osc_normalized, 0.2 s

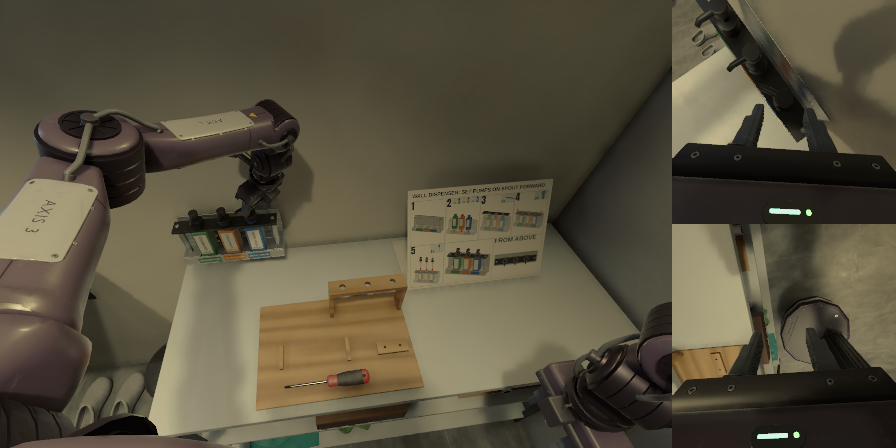R 326 -279 231, 2 -4 -100, -92 -38 0, 50. L 625 385 264, 13 45 -88, 96 -29 -1, 46. Base. Head 16 47. Camera 134 21 811, 65 19 -73, 28 -96 0

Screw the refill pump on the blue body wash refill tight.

[0.000, -0.004, -0.001, 0.000, 0.000, 0.000, 0.09, 0.029, 0.061, -0.129, 0.004, -0.012, 0.196, 0.16, 0.000, 0.000, 0.000, 0.000, 0.000]
